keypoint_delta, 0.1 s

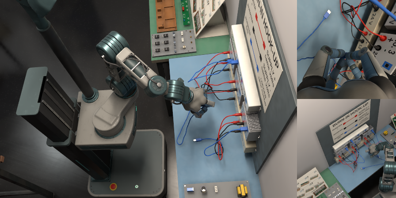R 64 1200 613, 47 86 18, 84 -37 -40, 9, tips 0 -19 155, 8 0 151, 0 9 151, -19 0 155. Base. Camera 1377, -14 87 48, 99 16 0

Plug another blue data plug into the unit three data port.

R511465512546479478524482477t500526483i473500477m500473478r539500470 B500500500
